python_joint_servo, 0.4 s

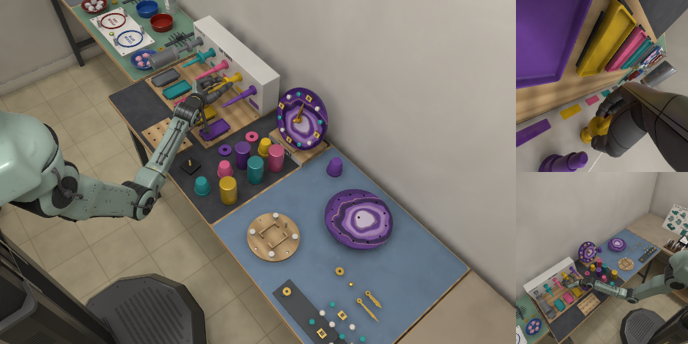R joints -29 22 80 11 -28 -121, 770 361 114, 100 0 -2, -1 90 -43, 37, tips 16 26 149, 31 82 150, 7 81 149, -14 52 68. Torso joints 604. Base. Camera 132 -614 1210, 36 44 -82, 78 -63 1
arm.servo_j([-0.508, 0.383, 1.396, 0.195, -0.493, -2.116])
arm.gripper.move(0.037)
arm.move_thumb(0.016, 0.026, 0.149)
arm.move_index(0.031, 0.082, 0.150)
arm.move_middle(0.007, 0.081, 0.149)
arm.move_ring(-0.014, 0.052, 0.068)
torso.move(0.604)
base.move(0.000, 0.000, 0.000)

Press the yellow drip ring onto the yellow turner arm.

arm.servo_j([-0.510, 0.377, 1.404, 0.184, -0.491, -2.106])
arm.gripper.move(0.042)
arm.move_thumb(0.016, 0.022, 0.149)
arm.move_index(0.031, 0.086, 0.150)
arm.move_middle(0.007, 0.085, 0.149)
